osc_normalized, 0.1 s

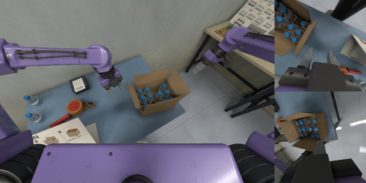R 520 -335 292, -13 46 -88, 24 -85 -48, 0. L 385 105 285, -17 -17 -97, -65 76 -1, 49. Base. Head 0 60. Camera 117 0 757, 50 0 -87, 0 -100 0

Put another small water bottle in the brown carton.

[0.000, 0.000, 0.000, 0.000, 0.000, 0.000, 1.00, -0.021, 0.172, 0.001, 0.001, -0.003, 0.054, -0.04, 0.000, 0.000, 0.000, 0.000, 0.000]
